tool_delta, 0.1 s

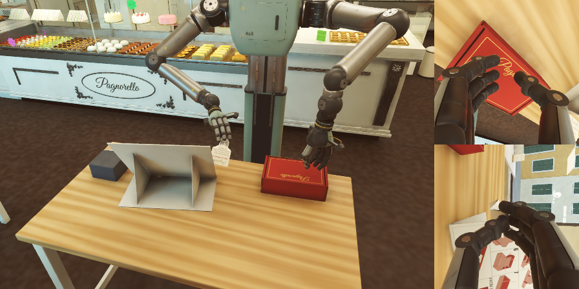R 8 675 1062, 22 24 -94, 2 -97 -25, 0, tips 0 -6 144, 23 -1 144, 0 7 147, -23 1 146. L 323 688 899, -13 99 -6, -89 -14 -44, 20, tips 0 20 145, 23 -18 147, 0 -18 147, -23 -18 147. Base. Camera 1642, -2 55 83, 100 3 0

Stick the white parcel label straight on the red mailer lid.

R548505522500500500500t500509495i500500500m500488495r500500500 L500500500500500500501t500500500i500500500m500500500r500499500 B500500500
